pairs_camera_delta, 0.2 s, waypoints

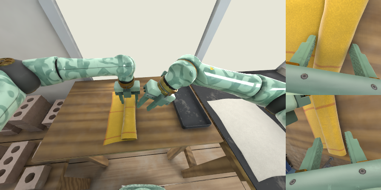R 6 48 418, -57 58 59, 82 33 46, 41. L -70 31 524, 0 67 75, 100 -5 4, 62. Base. Camera 438, 0 -67 -74

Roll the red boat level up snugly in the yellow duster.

R: position x=+0 y=+0 z=+0 rotation rx=+0.0 ry=+0.1 rz=-0.1 | L: position x=+0 y=+0 z=+0 rotation rx=+0.0 ry=+0.1 rz=-0.1 grip=-25 | base forward=+0 left=+0 turn_left=+0.0
